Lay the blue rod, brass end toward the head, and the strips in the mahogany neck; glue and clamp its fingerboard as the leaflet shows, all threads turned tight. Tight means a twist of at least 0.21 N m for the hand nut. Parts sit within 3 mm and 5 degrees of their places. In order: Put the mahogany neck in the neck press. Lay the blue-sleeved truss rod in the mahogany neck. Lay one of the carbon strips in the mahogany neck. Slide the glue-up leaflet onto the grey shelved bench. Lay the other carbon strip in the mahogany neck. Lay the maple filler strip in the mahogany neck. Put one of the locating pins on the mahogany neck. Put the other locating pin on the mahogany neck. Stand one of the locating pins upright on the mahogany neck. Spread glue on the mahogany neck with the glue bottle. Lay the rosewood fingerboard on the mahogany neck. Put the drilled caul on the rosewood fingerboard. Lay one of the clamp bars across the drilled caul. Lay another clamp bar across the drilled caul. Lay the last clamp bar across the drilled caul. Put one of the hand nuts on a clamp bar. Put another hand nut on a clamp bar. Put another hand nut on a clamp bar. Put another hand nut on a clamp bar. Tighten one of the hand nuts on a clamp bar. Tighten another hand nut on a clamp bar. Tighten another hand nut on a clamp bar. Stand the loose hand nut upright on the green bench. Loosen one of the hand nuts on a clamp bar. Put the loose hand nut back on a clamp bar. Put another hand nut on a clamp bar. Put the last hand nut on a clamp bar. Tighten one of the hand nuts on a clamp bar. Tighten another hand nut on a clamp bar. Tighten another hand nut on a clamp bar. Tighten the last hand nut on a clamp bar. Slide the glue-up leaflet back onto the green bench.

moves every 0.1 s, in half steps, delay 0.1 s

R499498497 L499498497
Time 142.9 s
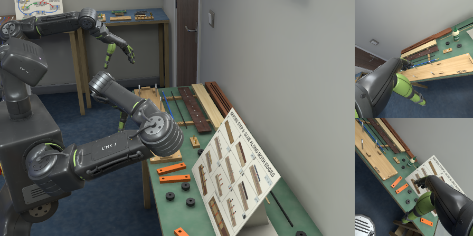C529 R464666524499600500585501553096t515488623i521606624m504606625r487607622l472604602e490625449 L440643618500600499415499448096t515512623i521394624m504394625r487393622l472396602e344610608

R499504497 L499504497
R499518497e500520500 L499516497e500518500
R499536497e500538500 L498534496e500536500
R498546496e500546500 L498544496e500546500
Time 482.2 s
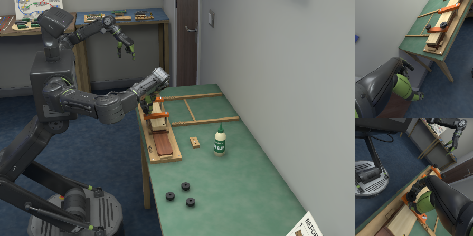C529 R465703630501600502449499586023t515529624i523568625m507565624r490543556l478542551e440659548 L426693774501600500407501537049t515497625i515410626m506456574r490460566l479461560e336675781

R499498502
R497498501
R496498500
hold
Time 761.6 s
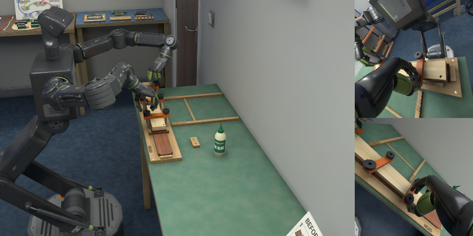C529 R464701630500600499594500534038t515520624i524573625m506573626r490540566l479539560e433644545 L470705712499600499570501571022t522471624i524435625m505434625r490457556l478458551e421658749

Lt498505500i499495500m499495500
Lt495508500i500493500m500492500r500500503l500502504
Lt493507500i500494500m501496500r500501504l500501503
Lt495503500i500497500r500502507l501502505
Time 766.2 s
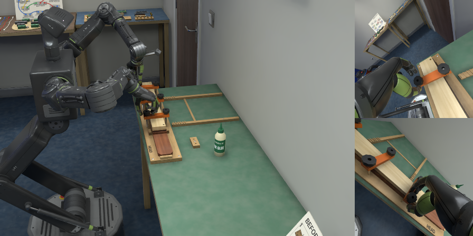C529 R465705629500600499594500534037t515520624i524573625m506572625r490540566l479539560e434646545 L448700708500600500527500404038t515480624i524427625m506427625r490460566l479461560e411620734

L497524501
L498520499t500495500i500505500m500505500
L497512501i500505500
Li500505500m500505500
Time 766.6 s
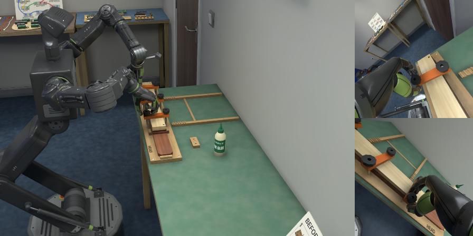C529 R465705629500600499594500534037t515520624i524573625m506572625r490540566l479539560e434646545 L448705708499600500528500404036t515479624i524428625m506428625r490460566l479461560e413623734

Lt500496500i500505500m500505500
Lm500505500
Lt500498500i500501500m500501500
Lt500493498i499503498m500502498r500500498l500499498
L498498499t501487496i499506498m500505497r500500497l501500497
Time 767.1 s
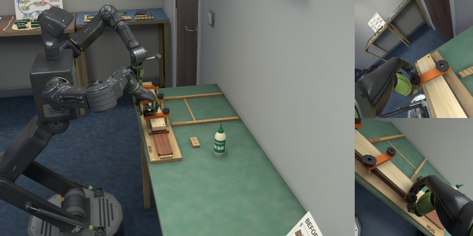C529 R465705630500600499594500534037t515520624i524573625m506572625r490540566l479539560e434646545 L448705708499600500527500404027t516475625i524433626m506433626r490460566l479461560e413623734

L498498499500508500500t501486496r500500497l501500497
L497498501500548500500i499508498m500507498r500500497l501500497
L499496502498592499500t500488497r500500497e468484532
L499496502498614499500r500500497l500500498
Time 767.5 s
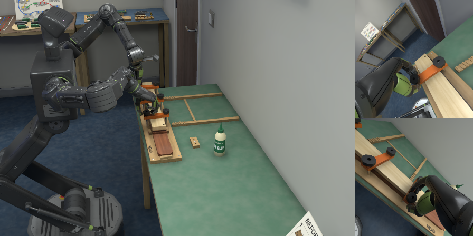C529 R465705629500600499594501534037t515520624i524573625m506572625r490540566l479539560e434646545 L448705708498600500504500400025t517473624i524433625m506433625r490460562l479461556e412623736

L497498501501618498500t497488497m500506498r500500497l500500498
L497498501501618498500e438510584
L498498499500618500500t496488497r500499498l500499498
L496498500500614500500e425562611
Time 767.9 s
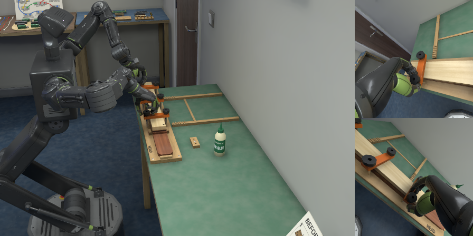C529 R465705630500600499594500534037t515520624i524573625m506572625r490540566l479539560e434646545 L448705708499600500425499433024t518473624i524434625m506434625r490460559l479461553e401622749

L497498501500610500500
L497498501500600500500t497488497r499499498l500499499
L496498500500588500500
L497498501498582499500e450538537
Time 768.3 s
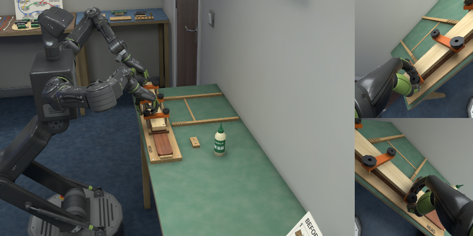C529 R465705630500600499594501534037t515520624i524573625m506572625r490540566l479539560e434646545 L448705708499600501400499505024t518473624i524434625m506434625r490459557l479459552e385635770

L497498501498578499500t496488497r500498499l500499499
L497498501500574500500e483546523
L498498499500572500500e502564520
L498498499499576502500e513572517
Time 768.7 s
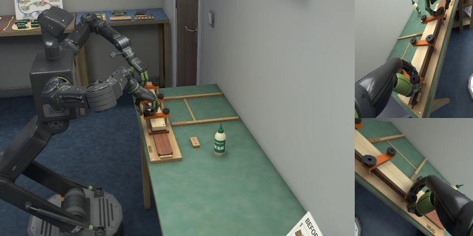C529 R465705630500600499594501534037t515520624i524573625m506572625r490540566l479539560e434646545 L448705708500600501419500558024t517473624i524434625m506434625r490457556l478458551e378643776

L497498501500582500500e529570506
L497498501500586500500e542566498
L497500501500594500500
L497500501500606500500
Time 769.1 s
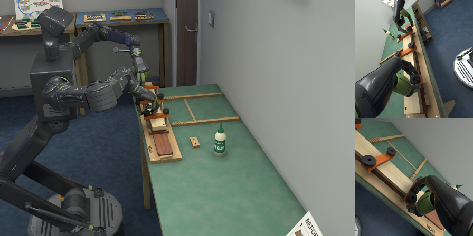C529 R465705630500600499594500534037t515520624i524573625m506572625r490540566l479539560e434646545 L448705708500600500466500594024t516473624i524434625m506434625r490457556l478458551e383658778

L498498499500614500500t496488497
L498498499500618500500
L496498500500620500500e589498438
L497498501500620500500t496489497i499506499m501505498e579488434
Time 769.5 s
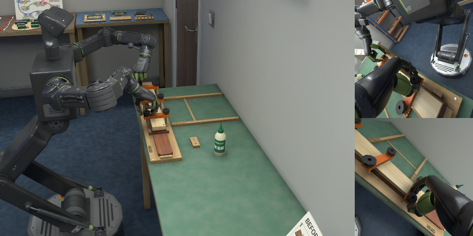C529 R465705630500600499594501534037t515520624i524573625m506572625r490540566l479539560e434646545 L448705708500600499548501588024t516473624i524434625m506434625r490457556l478458551e400663770

L498498499501620498500t499495499i500502500m500502500
L498498499501618498500t501500500i500499500m500499500e564470429
L498498499503584499500t499502500i500497500m500497500e536458450
L498498499503538499500t498503500i500495500m500495500
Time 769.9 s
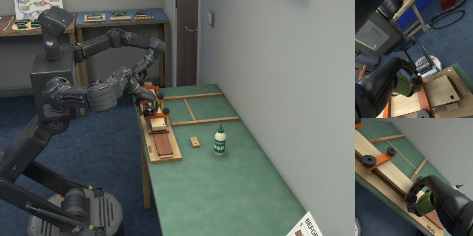C529 R465705630500600499594500534037t515520624i524573625m506572625r490540566l479539560e434646545 L449705708500600498598501522027t517475625i524433625m506433625r490457556l478458551e415659757

Lt499503500
hold
Lm500499500r500501502l500501501
Lt499501500i500499500m500499500r500503503l501502505
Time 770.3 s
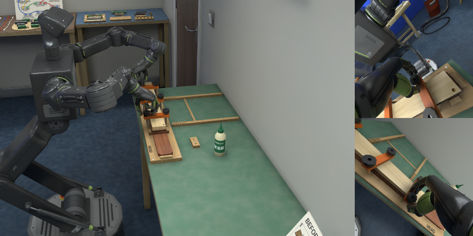C529 R465705630500600499594500534037t515520624i524573625m506572625r490540566l479539560e434646545 L448705708499600499599501513034t516478625i524428625m506429625r490457556l478458551e417657753

L497498501501484498500t499501500r500502506l500501504
L497498501501442498500r500501504l501502504e475496529
L496496502500402500500l501501504
L497496505500384500500r500500502l501501504e435504565
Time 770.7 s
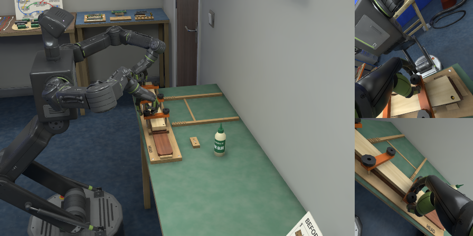C529 R465705629500600499594500534037t515520624i524573625m506572625r490540566l479539560e434646545 L449705708500600500591500541036t515479625i524428625m506428625r490460561l478461556e415656756

L498496503498382499500m501499500r500500502e421500569
L497496501498382499500r500500502
L497498498498382499500r500500502l500500501e409494558
L498498499498382499500r500500502
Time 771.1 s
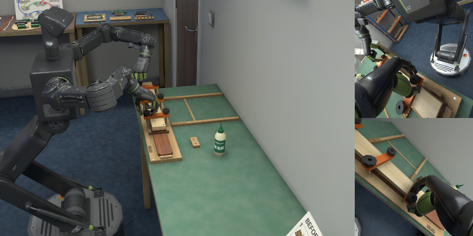C529 R465705630500600499594501534037t515520624i524573625m506572625r490540566l479539560e434646545 L448705708500600500527500596037t515479625i524428625m507427625r490460564l479461559e399656770

L498496499498388499500r500500502
L498496499498402499500e433476524
L498496499499414497500
L498496499499422497500e465468504
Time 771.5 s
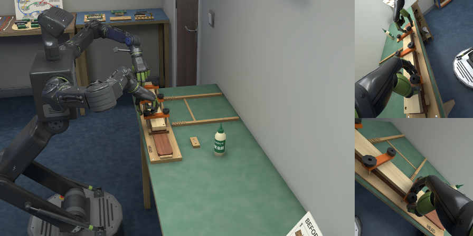C529 R465705630500600499594500534037t515520624i524573625m506572625r490540566l479539560e434646545 L448705708499600500452499588037t515479625i524428625m507427625r490460566l479461560e383653777

L497498498498424499500
L497498498500426500500
L499498497500426500500e510464485
L499496497500422500500
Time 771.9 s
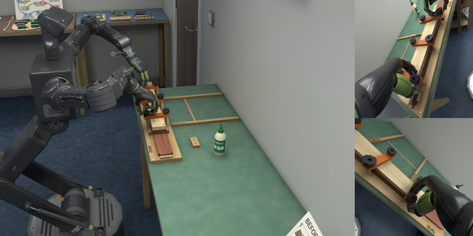C529 R465705630500600499594501534037t515520624i524573625m506572625r490540566l479539560e434646545 L448705708499600500413499548037t515479625i524428625m507427625r490460566l479461560e378647777

L498496499500418500500
L498498499501416498500e551458461
L501498498501408498500
L501498498500396500500e583446425
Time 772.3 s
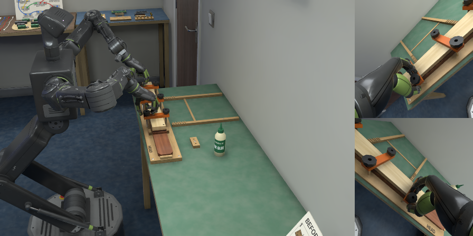C529 R465705630500600499594501534037t515520624i524573625m506572625r490540566l479539560e434646545 L448705708499600500401499490037t515479625i524428625m507427625r490460566l479461560e385638771

L499498497500388500500
L500498500500384500500e584460404
L498498499500382500500
L498498499501380503500t500496500i500504500m500503500e564490417
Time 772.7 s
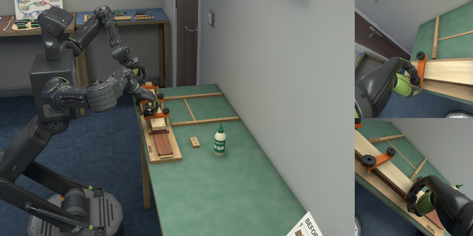C529 R465705630500600499594501534037t515520624i524573625m506572625r490540566l479539560e434646545 L449705708500600500440500420037t515479625i524428625m507427625r490460566l479461560e402629755

L496500500501380503500t500495500i500505500m500505500
L496500500501384503500t500495500i500505500e540496437
L496500500499422502500t500500499i500505500m500505500e520486453
Lt500501500i500504500m500505500
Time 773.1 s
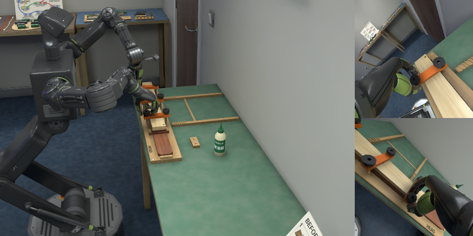C529 R465705629500600499594500534037t515520624i524573625m506572625r490540566l479539560e434646545 L449705708499600500520500402028t515475625i524433626m507431625r490460566l479461560e413627739

L497498501499532502500t500495499i500502499m499502499
L497498501499586502500t501489498i499504498m499504498r500500497l500499498
L497498498498612499500t501484496i499506498m500505497l501500497
L496498500500618500500t499486497r500500497l501499497
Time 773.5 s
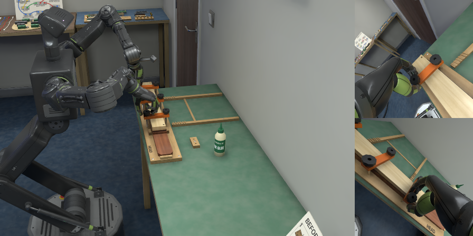C529 R465705629500600499594501534037t515520624i524573625m506572625r490540566l479539560e434646545 L449705708499600500486500401025t518474624i524434625m506433625r490460564l478461558e412625740

L494498501500620500500t496488497i499507498m500506498r500500497l501499497
L497498501498620499500t494488497r500500497
L497498501498616499500r500500497l500500498
L497498501500610500500t494488497r500500497l500500498e414548588
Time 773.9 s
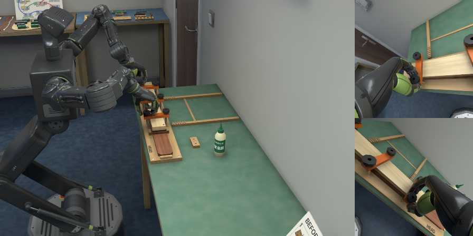C529 R465705630500600499594500534037t515520624i524573625m506572625r490540566l479539560e434646545 L448705708499600500415499447024t519473624i524434625m506434624r490460561l479460555e399629757

L497498501501602498500
L497498501499592497500t494488497r500499497l500499498
L497498501498584499500e447538540
L497498501500580500500
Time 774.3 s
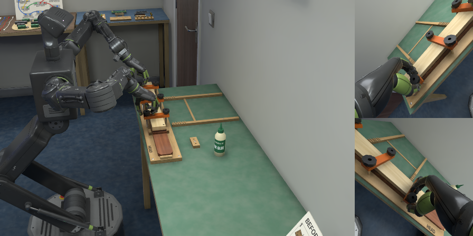C529 R465705630500600499594500534037t515520624i524573625m506572625r490540566l479539560e434646545 L448705708500600501401499517024t517473624i524434625m505433625r490459557l479459552e383639773

L499498502500578500500t495488496r499499499l500499499
L499498502497576501500e492556521
L499498502497576501500e507572519
L499498502500580500500t495488497i499507499m501505499r500498499e525570509
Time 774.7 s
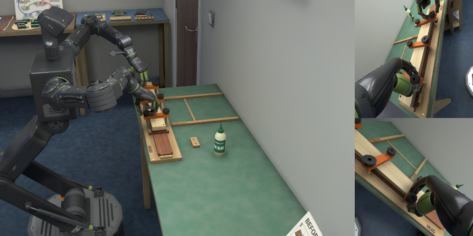C529 R465705630500600499594501534037t515520624i524573625m506572625r490540566l479539560e434646545 L448705708500600500427499568024t516473624i524434625m505433625r490458556l478458551e378647777

L497498501500584500500
L497500501499594502500
L498500499499606502500
L498500499500614500500
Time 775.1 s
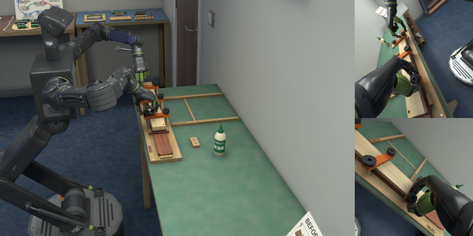C529 R465705630500600499594500534037t515520624i524573625m506572625r490540566l479539560e434646545 L448705708500600500483500599024t514473624i524434626m506433625r490457556l478458551e385657777

L498500499500618500500e590506448
L498500499500620500500
L498500499503620499500e586498431
L498500499503620499500t498494499i500503499m500502499
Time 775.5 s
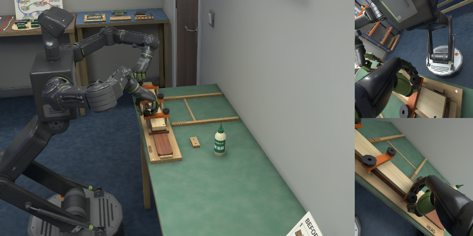C529 R465705630500600499594500534037t515520624i524573625m506572625r490540566l479539560e434646545 L448705708500600498565501576024t514473624i524434626m506433625r490457556l478458551e404660767

L498500499502618501500t499500500i500499500m500499500e563478431
L498500499502588501500t499502500i500497500m500497500e541466446
L498498499503542499500t499503499i500496500m500495500
Lt500505500i500494500m500495500r500502502l500501502
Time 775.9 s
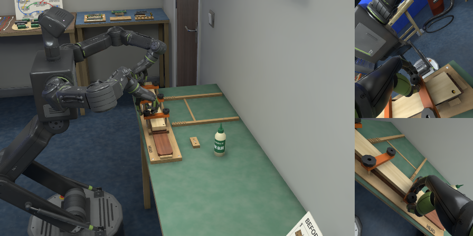C529 R465706629500600499594501534037t515520624i524573625m506572625r490540566l479539560e434646545 L449705708499600498599501515029t514476625i524432626m506431625r490457556l478458551e416656754

Li500496500r500501504
Lt501502500r500502507l501502505
Ll500501504
Lr500500504l500500503
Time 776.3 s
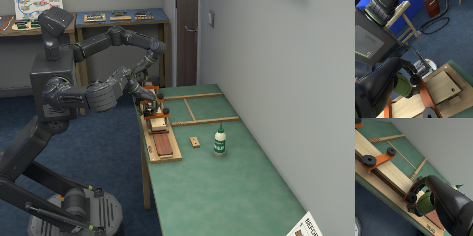C529 R465705630500600499594500534037t515520624i524573625m506572625r490540566l479539560e434646545 L449705708500600499599501513037t514479624i524427626m506427625r490459561l478460555e417655753

Lr500500502l500500502
Lr500500502
Ll501500501
Lr500500502l501500501
Lr500501501
L498498499500488500500r500501501l500501501
L499498502500446500500e480500525
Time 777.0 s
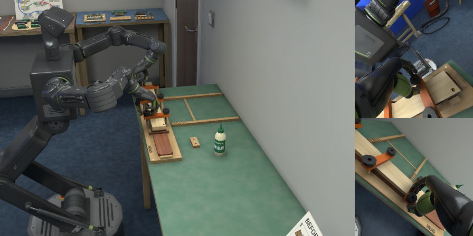C529 R465705630500600499594500534037t515520624i524573625m506572625r490540566l479539560e434646545 L449705708500600499599500513037t515479624i524427626m506427625r490459566l479460558e417655753

L498498503500404500500
L496498502498386499500e435498565
L496498502498382499500
L497498501498382499500e413496566
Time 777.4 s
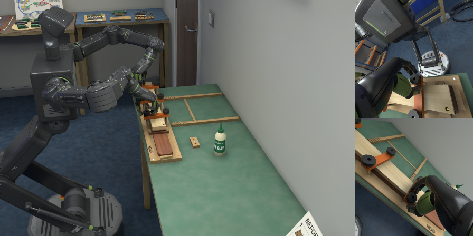C529 R465705630500600499594501534037t515520624i524573625m506572625r490540566l479539560e434646545 L449705708500600500575500566037t515479624i524427626m506427625r490460566l478461559e409655762

L497498501498382499500
L498498499500386500500e412490549
L497496498498390499500
L497496498499402497500e433478524
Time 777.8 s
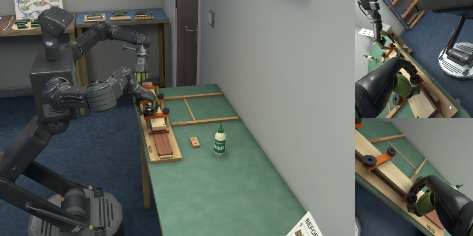C529 R465705630500600499594500534037t515520624i524573625m506572625r490540566l479539560e434646545 L448705708500600501498499600037t515479624i524427626m506427625r490460566l478461559e391654774

L497498498499414497500e451468510
L498498499498420499500
L499496497498424499500
L499496497500426500500
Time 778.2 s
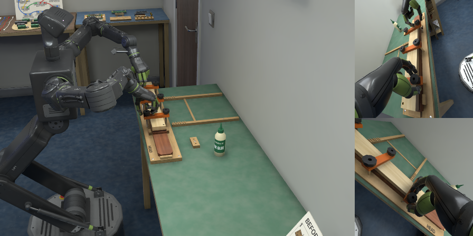C529 R465705630500600499594500534037t515520624i524573625m506572625r490540566l479539560e434646545 L448705708500600500436499577037t515479624i524427626m506427625r490460566l478461559e379648777

L497498498500426500500e505482492
L498498499500422500500
L499498497501418498500
L501496498501414498500
